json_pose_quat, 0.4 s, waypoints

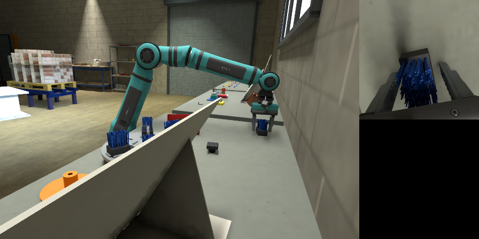R 813 33 25, 0 0 -100, -100 -6 0, 64. Camera 642 -1020 331, -20 94 -26, 98 22 2
{"arm": {"position": [0.813, 0.033, 0.025], "rotation": [0.001, 0.730, -0.684, 0.001], "gripper": 0.064}}

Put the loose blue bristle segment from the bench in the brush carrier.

{"arm": {"position": [0.813, 0.032, 0.022], "gripper": 0.029}}
